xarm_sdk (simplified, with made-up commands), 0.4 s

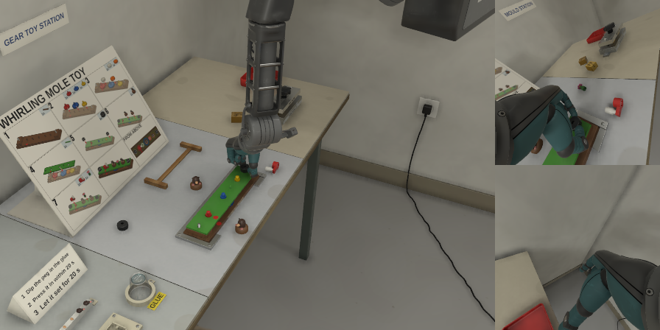R 559 25 200, -1 32 -95, 74 -64 -23, 72, tips 15 -12 123, 16 105 124, 6 44 75, -10 40 66. L 214 563 23, 1 -2 -100, -93 36 -1, 10, tips 19 -29 106, 18 -64 107, 7 -43 70, -10 -40 61. Base. Camera -514 1404 862, 52 -61 -59, -75 -66 1
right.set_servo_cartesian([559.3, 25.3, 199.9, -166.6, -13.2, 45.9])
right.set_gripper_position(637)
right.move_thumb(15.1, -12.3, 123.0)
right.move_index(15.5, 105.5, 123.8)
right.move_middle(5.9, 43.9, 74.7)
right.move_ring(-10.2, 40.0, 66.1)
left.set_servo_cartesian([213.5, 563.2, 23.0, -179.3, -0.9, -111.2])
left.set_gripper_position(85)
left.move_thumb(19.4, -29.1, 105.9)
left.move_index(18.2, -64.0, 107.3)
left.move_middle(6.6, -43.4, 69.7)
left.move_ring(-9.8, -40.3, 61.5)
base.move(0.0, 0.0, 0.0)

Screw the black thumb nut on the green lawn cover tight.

right.set_servo_cartesian([560.3, 25.3, 200.3, -166.6, -13.2, 45.9])
right.move_thumb(14.9, -12.0, 123.1)
right.move_index(15.7, 105.6, 124.2)
right.move_middle(5.9, 43.9, 74.6)
right.move_ring(-10.2, 40.2, 66.5)
left.set_servo_cartesian([216.0, 564.5, 22.0, -179.3, -0.6, -136.9])
left.set_gripper_position(59)
left.move_thumb(16.7, -30.6, 105.0)
left.move_index(18.1, -61.5, 106.4)
left.move_middle(6.6, -43.4, 65.6)
left.move_ring(-9.8, -40.8, 58.7)
base.move(-0.1, 0.0, 0.0)
